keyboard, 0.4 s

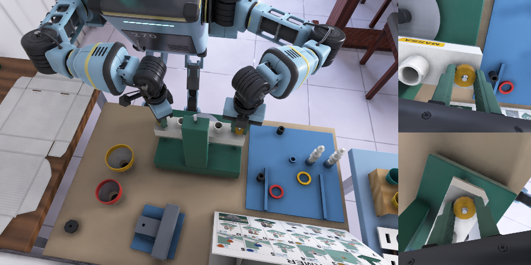R -127 687 450, 0 100 0, -49 0 87, 29. L 120 686 414, 0 100 0, 97 0 -23, 27. Base. Camera 871, -1 86 51, 100 1 0

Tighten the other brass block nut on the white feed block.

R> w1 z13 L> w1 z14
